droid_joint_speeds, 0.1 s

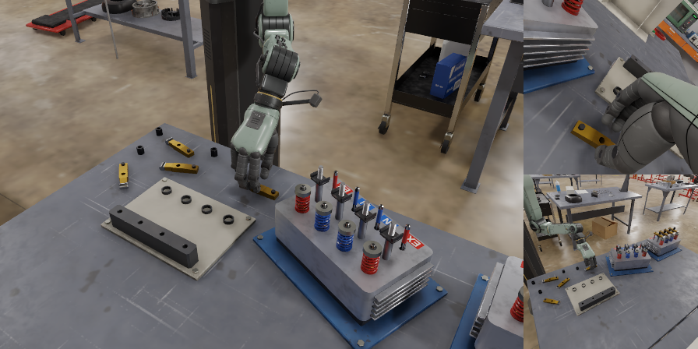R joints 29 -4 109 -20 -72 33, 460 -274 39, 2 -3 -100, 48 -88 3, 32, tips 19 30 149, 31 82 150, 8 82 150, -13 49 80. Torso joints 758. Base. Camera 1205 -687 703, -69 39 -61, 50 87 -1

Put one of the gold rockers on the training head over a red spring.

[0.01, -0.01, -0.14, -0.01, 0.15, 0.04, 0.72, 0.000, 0.000, 0.000, 0.000, 0.000, 0.000, 0.000, 0.000, 0.000, 0.000, 0.000, 0.000, 0.000, 0.000, 0.000, 0.00]
